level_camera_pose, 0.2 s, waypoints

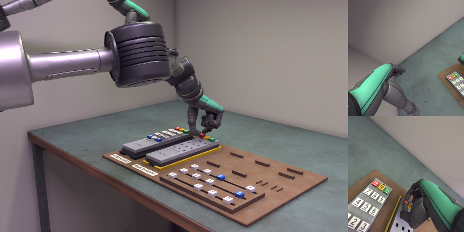R 76 340 1033, -1 100 0, 74 0 68, 3, tips 18 33 107, 18 57 109, 7 45 64, -10 42 58, -22 41 52. L -108 98 1190, 0 100 0, -71 0 -70, 96, tips 15 12 123, 21 -106 124, 4 -106 125, -13 -107 122, -28 -104 102. Base. Camera 378, 0 26 96, 100 1 0
R519585508499600500574500568003t500500500i500500500m500500500r500500500l500500500 L473525547500600500429500430096t500500500i500500500m500500500r500500500l500500500 B500500500

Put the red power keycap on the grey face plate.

R518584507499600501573500568010t500496500i499506500m500499505r500500503l500500502 L473524548
